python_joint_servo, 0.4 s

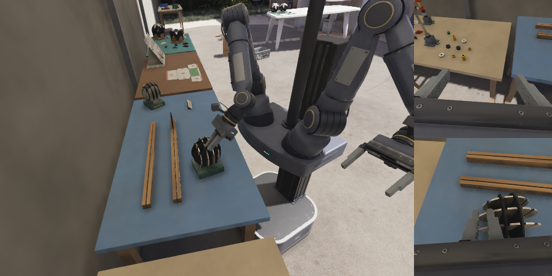R joints -45 34 1 120 96 -47 119, 433 0 168, 67 -9 -73, -13 -99 0, 13. L joints 59 -16 -42 132 54 74 34, 190 430 246, 88 -6 -47, -13 -98 -12, 110. Torso joints 483. Base. Camera 717 562 694, -35 -71 -61, -87 49 -7
right.servo_j([-0.793, 0.599, 0.020, 2.103, 1.679, -0.821, 2.077])
right.gripper.move(0.013)
left.servo_j([1.028, -0.283, -0.731, 2.295, 0.950, 1.298, 0.601])
left.gripper.move(0.110)
torso.move(0.483)
base.move(0.000, 0.000, 0.000)

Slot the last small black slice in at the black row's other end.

right.servo_j([-0.780, 0.498, 0.034, 2.075, 1.832, -0.906, 1.953])
right.gripper.move(0.024)
left.servo_j([1.028, -0.284, -0.730, 2.295, 0.949, 1.298, 0.603])
